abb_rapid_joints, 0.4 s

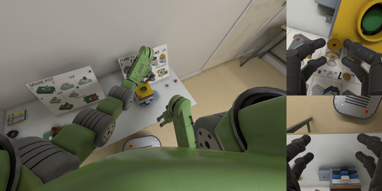R joints -3 -49 32 132 116 153 14, 233 -191 179, 0 0 -100, -26 97 0, 79, tips 18 -48 147, 18 47 146, -18 48 147, -18 -48 147. L joints -32 46 4 45 141 117 113, 574 -108 160, 0 0 -100, -51 86 0, 29, tips 18 22 147, 18 -23 147, -18 -22 146, -18 22 146. Torso joints 810. Base. Camera 94 -12 856, 44 -7 -89, -17 -99 0
T_ROB_R: MoveAbsJ [-2.8,-48.9,31.6,132.3,115.8,152.9,13.6], vmax, fine, tool0;
T_ROB_R: g_MoveTo 79.2;
T_ROB_R: Set_thumb [18.4,-47.8,146.9];
T_ROB_R: Set_index [18.4,47.4,146.4];
T_ROB_R: Set_middle [-18.4,48.4,147.0];
T_ROB_R: Set_ring [-18.4,-48.1,146.7];
T_ROB_L: MoveAbsJ [-31.7,45.9,4.4,45.1,140.6,117.5,112.6], vmax, fine, tool0;
T_ROB_L: g_MoveTo 29.3;
T_ROB_L: Set_thumb [18.4,22.5,147.0];
T_ROB_L: Set_index [18.4,-22.8,146.9];
T_ROB_L: Set_middle [-18.4,-21.5,146.2];
T_ROB_L: Set_ring [-18.4,21.9,146.3];
Set_torso [810.2];
Set_base [0.0,0.0,0.0];

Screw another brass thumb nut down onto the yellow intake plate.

T_ROB_R: g_MoveTo 79.6;
T_ROB_R: Set_thumb [18.4,-47.7,146.9];
T_ROB_R: Set_index [18.4,47.8,146.3];
T_ROB_R: Set_middle [-18.4,48.3,147.1];
T_ROB_R: Set_ring [-18.4,-47.7,146.7];
T_ROB_L: MoveAbsJ [-31.6,41.8,4.7,52.4,137.7,122.6,157.0], vmax, fine, tool0;
T_ROB_L: g_MoveTo 29.0;
T_ROB_L: Set_thumb [18.4,22.3,147.0];
T_ROB_L: Set_index [18.4,-23.2,146.9];
T_ROB_L: Set_middle [-18.4,-21.8,146.1];
T_ROB_L: Set_ring [-18.4,21.6,146.2];
Set_base [0.1,0.0,0.0];
